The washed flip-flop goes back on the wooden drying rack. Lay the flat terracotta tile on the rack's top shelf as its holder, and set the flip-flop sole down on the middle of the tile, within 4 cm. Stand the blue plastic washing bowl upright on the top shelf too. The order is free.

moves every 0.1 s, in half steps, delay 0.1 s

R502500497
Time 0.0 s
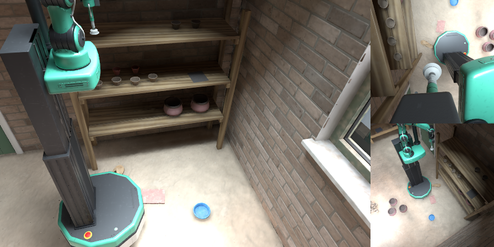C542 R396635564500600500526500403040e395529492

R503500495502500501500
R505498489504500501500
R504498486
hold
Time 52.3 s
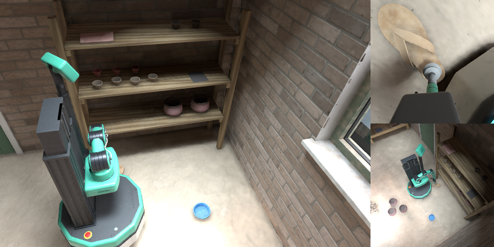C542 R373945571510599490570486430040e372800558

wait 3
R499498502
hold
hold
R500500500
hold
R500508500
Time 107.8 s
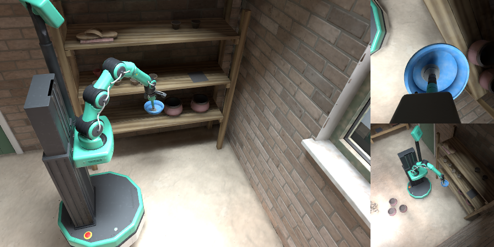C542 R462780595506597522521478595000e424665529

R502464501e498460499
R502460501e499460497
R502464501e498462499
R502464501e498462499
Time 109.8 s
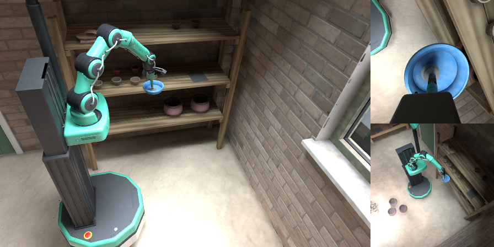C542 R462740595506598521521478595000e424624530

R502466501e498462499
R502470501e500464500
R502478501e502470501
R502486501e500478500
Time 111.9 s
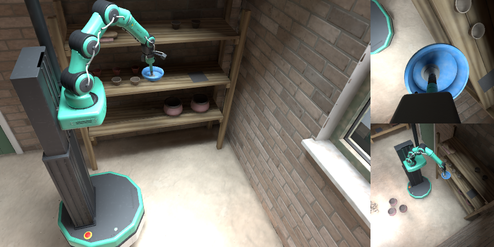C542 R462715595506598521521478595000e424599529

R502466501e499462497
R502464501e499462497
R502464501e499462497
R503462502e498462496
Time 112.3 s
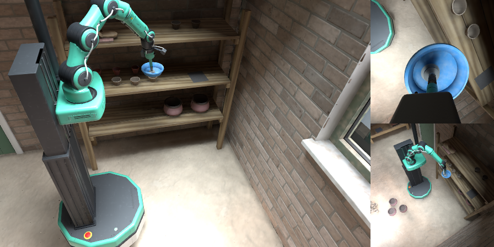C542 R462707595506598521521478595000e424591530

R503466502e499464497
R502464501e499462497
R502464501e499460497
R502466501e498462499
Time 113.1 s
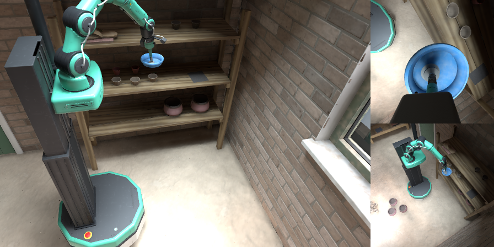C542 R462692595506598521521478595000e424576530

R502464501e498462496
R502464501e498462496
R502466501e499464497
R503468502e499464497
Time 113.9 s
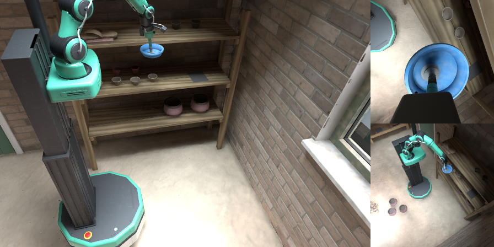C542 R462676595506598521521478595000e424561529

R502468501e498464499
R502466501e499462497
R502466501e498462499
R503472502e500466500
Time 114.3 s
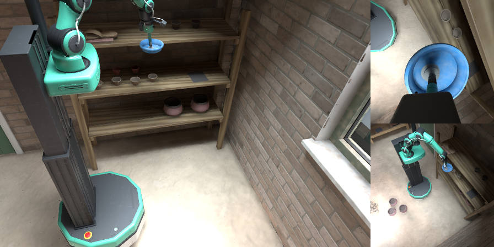C542 R462669595506598521521478595000e424553530

R503480502e502472501
hold
hold
hold
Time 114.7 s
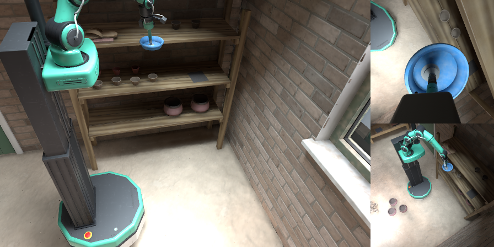C542 R462666595506598521521478595000e425548530

hold
R502498501
hold
R496500514
R484500535502500501500
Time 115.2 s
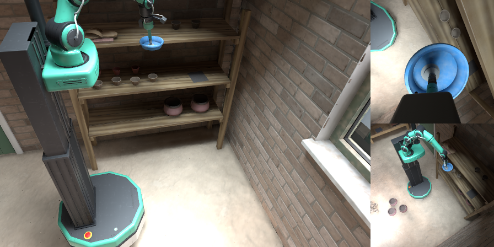C542 R462666595506597522521478595000e425548530

R471502560
R459502581
R451502594
R449502600504500501500
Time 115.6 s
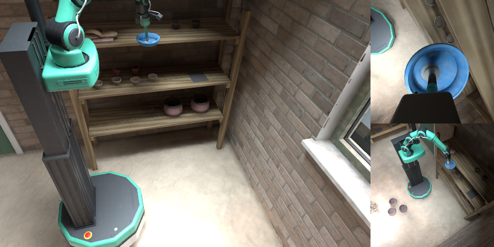C542 R455666609505598521521478595000e422552536

R449504600
R449502600
R448504598
R451506594
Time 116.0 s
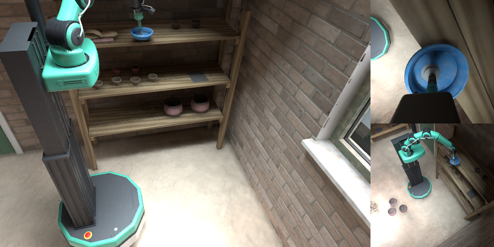C542 R443666630505598522521478595000e418561548

R458510583
R466516571
R474520555
R484522540
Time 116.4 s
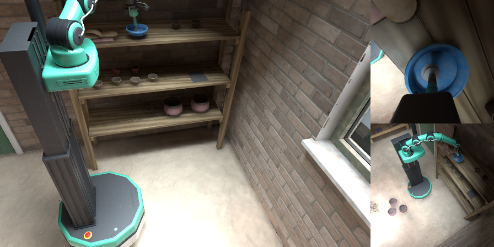C542 R434669646505598522521478595000e413575557

R492516523
R498510511503498499500
hold
hold
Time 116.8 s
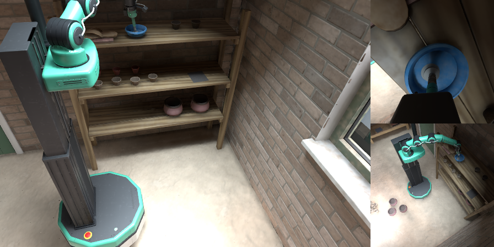C542 R432672650505597523521477595000e412582560

hold
hold
R504500505
R505500508
R505502508
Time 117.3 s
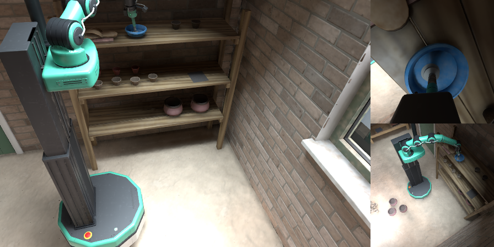C542 R432671650505597523521477595000e412582560

hold
hold
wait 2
R502506504
R502512504
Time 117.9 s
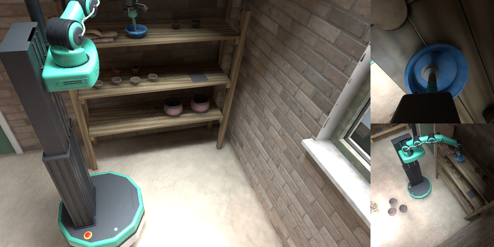C542 R432672650505597523521477595000e412583561

R502514504
R501514506
R501512506
R502512504
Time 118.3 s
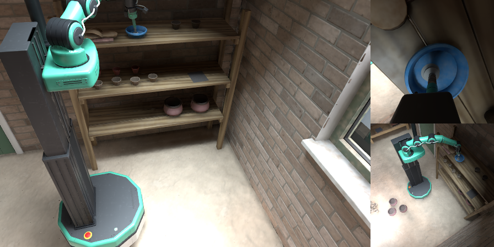C542 R432674650505597523521477595000e412584561

R502512504
R501502503
hold
hold
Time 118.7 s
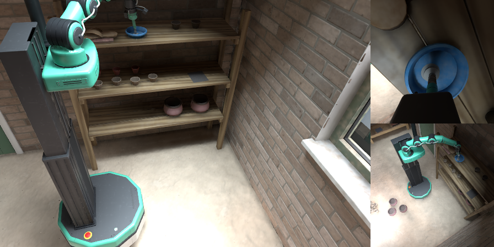C542 R432675650505597522520477595000e412585561

R504502505
hold
hold
R501502506500500500530
hold
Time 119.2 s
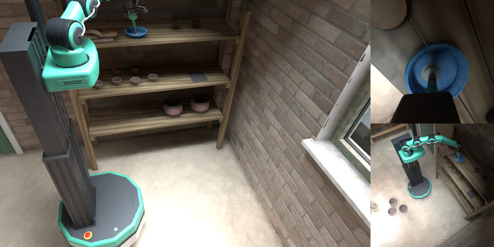C542 R432675650505597522521477595000e412585561

hold
hold
R502496494
R500478488
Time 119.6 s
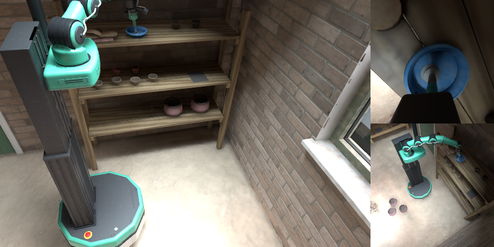C542 R432676652505597522521478595040e412585561

R500460488
R503436488
R507422478501500498500
R524436449496500499500
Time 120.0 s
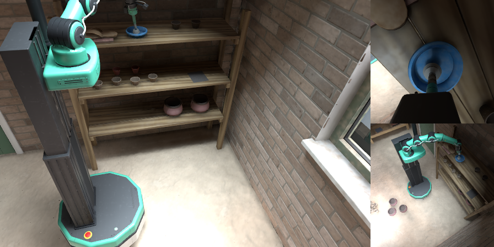C542 R433666650505597523521477595040e412578559

R543466416487500501500
R553486401484502502500
R555490400484502502500
R555494397486500503500
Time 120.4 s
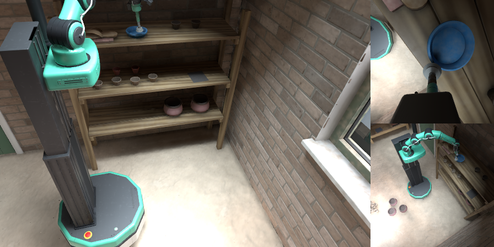C542 R442659633505599516521484596040e415564551

R555494397486500503500
R552492402486500503500
R548492407487500501500
R542494420492500502500
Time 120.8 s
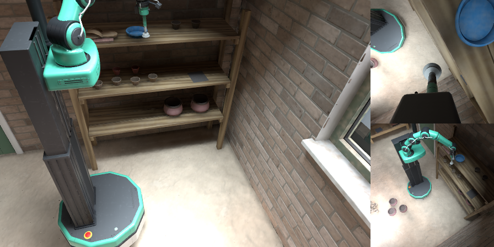C542 R454658612502600506522493597040e421556542

R536494433493500503500
R528496446
R521496461496500499500
R511498476
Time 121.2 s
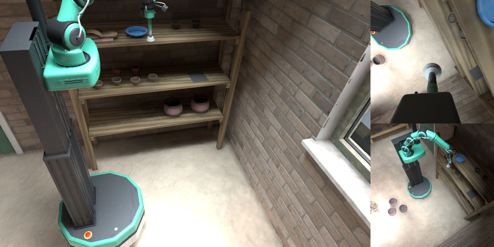C542 R462657599501600503522497598040e424552536

R502498489497500501500
hold
hold
hold
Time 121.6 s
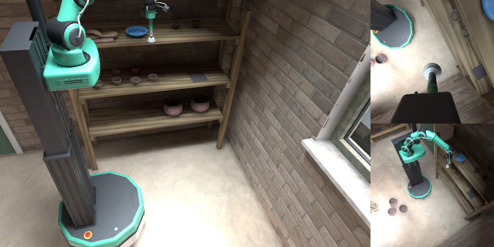C542 R462657597501600501522499598040e425551535

hold
R499498494
R497496493
R497496491
R495496492
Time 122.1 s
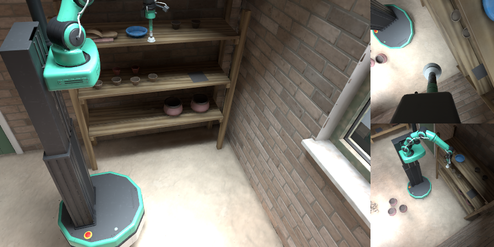C542 R462657596501600501522499598040e425551535

hold
hold
hold
hold
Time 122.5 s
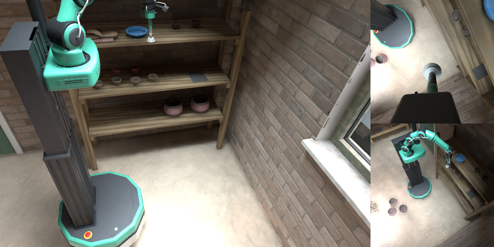C542 R462656596501600501522499598040e424550534

hold
hold
hold
hold
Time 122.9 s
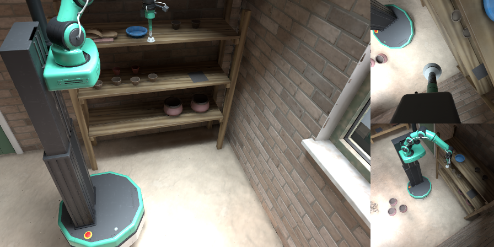C542 R462656596501600501522499598040e424550534

hold
hold
hold
hold
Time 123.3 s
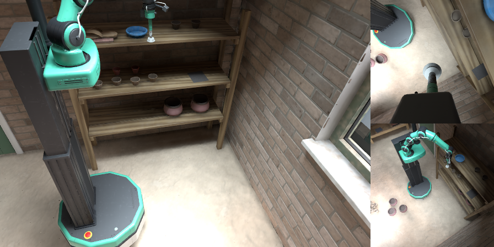C542 R462656596501600501522499598040e424550534

done
